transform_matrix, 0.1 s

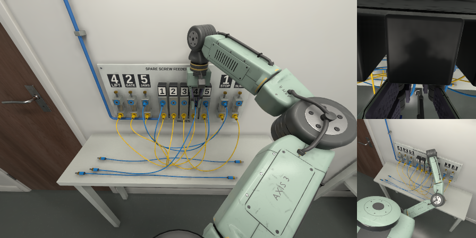R 740 -73 256, 3 0 -100, 3 -100 1, 12. Base. Head 0 38. Camera 243 0 560, 79 0 -61, 0 -100 0
matrix: 0.999 0.034 0.034 0.740 0.035 -0.999 -0.004 -0.073 0.034 0.005 -0.999 0.256; gripper: 0.012
base: 0.000 0.000 0.000
head: 0.000 0.661

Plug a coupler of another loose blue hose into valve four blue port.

matrix: 0.999 0.031 0.025 0.737 0.031 -0.999 -0.004 -0.074 0.025 0.005 -1.000 0.257; gripper: 0.000
